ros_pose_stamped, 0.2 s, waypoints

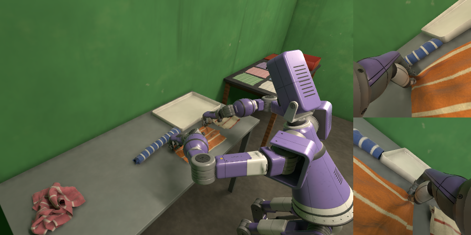R 615 -111 862, 20 0 -98, 98 1 20, 0, tips 14 40 124, 21 54 126, 4 53 125, -13 53 122. L 612 200 862, 21 0 -98, -98 -1 -21, 0, tips 13 -39 124, 22 -51 126, 4 -54 125, -13 -54 121. Base. Camera 18 922 1702, 53 -64 -56, -75 -66 5
right_pose: {position: {x: 0.6151, y: -0.1109, z: 0.8621}, orientation: {x: 0.700, y: 0.706, z: 0.072, w: 0.073}}
right_gripper: {position: 0.0000}
right_thumb: {thumb_x: 0.0140, thumb_y: 0.0404, thumb_z: 0.1241}
right_index: {index_x: 0.0215, index_y: 0.0537, index_z: 0.1259}
right_middle: {middle_x: 0.0038, middle_y: 0.0530, middle_z: 0.1249}
right_ring: {ring_x: -0.0127, ring_y: 0.0527, ring_z: 0.1215}
left_pose: {position: {x: 0.6124, y: 0.1999, z: 0.8621}, orientation: {x: -0.707, y: 0.699, z: -0.075, w: 0.076}}
left_gripper: {position: 0.0000}
left_thumb: {thumb_x: 0.0129, thumb_y: -0.0385, thumb_z: 0.1239}
left_index: {index_x: 0.0216, index_y: -0.0507, index_z: 0.1257}
left_middle: {middle_x: 0.0041, middle_y: -0.0539, middle_z: 0.1250}
left_ring: {ring_x: -0.0127, ring_y: -0.0541, ring_z: 0.1211}
base: {forward: 0.0000, left: 0.0000, turn_left: 0.000}

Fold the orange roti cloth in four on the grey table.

right_pose: {position: {x: 0.6196, y: -0.1111, z: 0.8624}, orientation: {x: 0.700, y: 0.706, z: 0.073, w: 0.073}}
right_gripper: {position: 0.0236}
right_thumb: {thumb_x: 0.0148, thumb_y: 0.0267, thumb_z: 0.1241}
right_index: {index_x: 0.0209, index_y: 0.0668, index_z: 0.1249}
right_middle: {middle_x: 0.0039, middle_y: 0.0667, middle_z: 0.1249}
right_ring: {ring_x: -0.0124, ring_y: 0.0670, ring_z: 0.1215}
left_pose: {position: {x: 0.6155, y: 0.1998, z: 0.8621}, orientation: {x: -0.707, y: 0.699, z: -0.075, w: 0.076}}
left_gripper: {position: 0.0242}
left_thumb: {thumb_x: 0.0152, thumb_y: -0.0267, thumb_z: 0.1244}
left_index: {index_x: 0.0209, index_y: -0.0673, index_z: 0.1250}
left_middle: {middle_x: 0.0040, middle_y: -0.0671, middle_z: 0.1253}
left_ring: {ring_x: -0.0127, ring_y: -0.0671, ring_z: 0.1213}
base: {forward: 0.0009, left: 0.0008, turn_left: 0.000}
